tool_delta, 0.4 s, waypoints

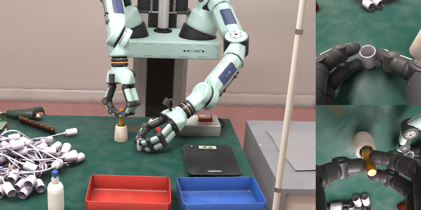R -106 697 1730, 5 97 -24, 79 -18 -59, 3, tips 0 -15 158, 15 10 160, -15 10 160. L -23 755 1649, -77 47 -44, -49 0 87, 22, tips 0 23 177, 15 -22 178, -15 -22 178. Camera 786, 1 35 94, 100 -4 0

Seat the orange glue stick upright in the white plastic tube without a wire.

R486536453501501500497t500503499i500498499m500499499 L500500500500500500485t500494498i500503499m500504499
